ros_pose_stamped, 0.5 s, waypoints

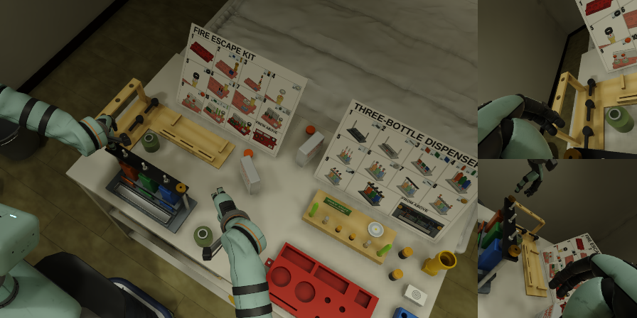R 486 -249 264, 13 16 -98, 63 75 20, 40, tips 13 13 105, 20 65 106, 5 65 105. L 505 132 237, 1 0 -100, -71 -70 0, 48, tips 13 -9 105, 21 -69 106, 6 -70 105. Base. Camera 232 -462 1192, 38 25 -89, 54 -84 0
right_pose: {position: {x: 0.4862, y: -0.2486, z: 0.2643}, orientation: {x: 0.340, y: 0.935, z: 0.096, w: 0.035}}
right_gripper: {position: 0.0395}
right_thumb: {thumb_x: 0.0128, thumb_y: 0.0131, thumb_z: 0.1048}
right_index: {index_x: 0.0203, index_y: 0.0654, index_z: 0.1057}
right_middle: {middle_x: 0.0051, middle_y: 0.0651, middle_z: 0.1052}
left_pose: {position: {x: 0.5055, y: 0.1323, z: 0.2372}, orientation: {x: -0.922, y: 0.386, z: -0.004, w: 0.000}}
left_gripper: {position: 0.0478}
left_thumb: {thumb_x: 0.0125, thumb_y: -0.0091, thumb_z: 0.1049}
left_index: {index_x: 0.0206, index_y: -0.0693, index_z: 0.1059}
left_middle: {middle_x: 0.0055, middle_y: -0.0698, middle_z: 0.1054}
base: {forward: 0.0000, left: 0.0000, turn_left: 0.000}

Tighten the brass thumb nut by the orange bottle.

right_pose: {position: {x: 0.4865, y: -0.2505, z: 0.2638}, orientation: {x: 0.340, y: 0.935, z: 0.097, w: 0.034}}
right_index: {index_x: 0.0203, index_y: 0.0660, index_z: 0.1056}
left_pose: {position: {x: 0.5057, y: 0.1304, z: 0.2374}, orientation: {x: -0.922, y: 0.386, z: -0.003, w: 0.002}}
left_gripper: {position: 0.0479}
left_thumb: {thumb_x: 0.0125, thumb_y: -0.0093, thumb_z: 0.1049}
left_index: {index_x: 0.0206, index_y: -0.0695, index_z: 0.1059}
left_middle: {middle_x: 0.0055, middle_y: -0.0690, middle_z: 0.1053}
base: {forward: -0.0047, left: 0.0351, turn_left: 0.000}
